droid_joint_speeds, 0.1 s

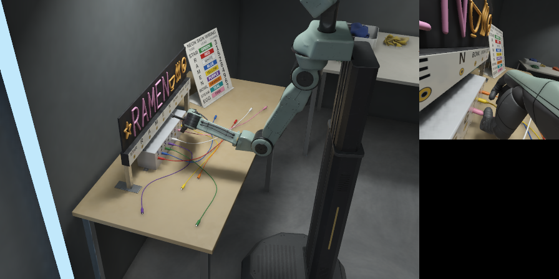R joints 13 16 89 -51 -82 97, 621 -301 937, 37 -32 -87, -29 -93 22, 11, tips 22 35 128, 24 77 130, 8 53 89, -13 48 80. Torso joints 718. Base. Camera 323 1687 2305, 7 -81 -59, -100 -9 0

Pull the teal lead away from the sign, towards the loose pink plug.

[-0.01, -0.13, 0.51, 0.03, -0.25, -0.30, 0.91, 0.000, 0.000, 0.000, 0.000, 0.000, 0.000, 0.000, 0.000, 0.000, 0.000, 0.000, 0.000, 0.000, 0.000, 0.000, 0.00]
